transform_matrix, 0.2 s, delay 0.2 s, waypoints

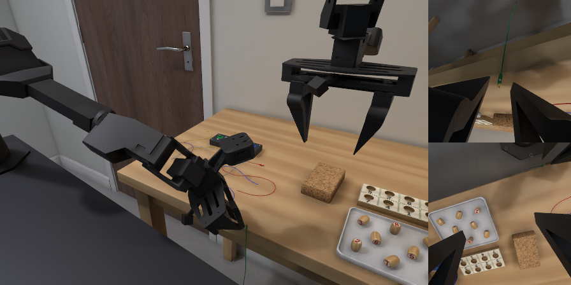R 340 -274 207, 0 -1 -100, -3 100 -1, 66. L 287 -157 29, 48 -39 -79, 63 78 0, 21. Camera -28 -357 383, 69 55 -46, 61 -79 -2
right matrix: -1.000 -0.028 0.002 0.340 -0.028 1.000 -0.013 -0.274 -0.001 -0.013 -1.000 0.207; gripper: 0.066
left matrix: -0.612 0.629 0.479 0.287 0.494 0.777 -0.390 -0.157 -0.618 -0.002 -0.786 0.029; gripper: 0.021

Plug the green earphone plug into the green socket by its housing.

right matrix: -1.000 -0.028 -0.007 0.340 -0.028 0.999 -0.019 -0.274 0.007 -0.019 -1.000 0.208
left matrix: -0.614 0.629 0.477 0.292 0.495 0.777 -0.388 -0.157 -0.615 -0.002 -0.789 0.026
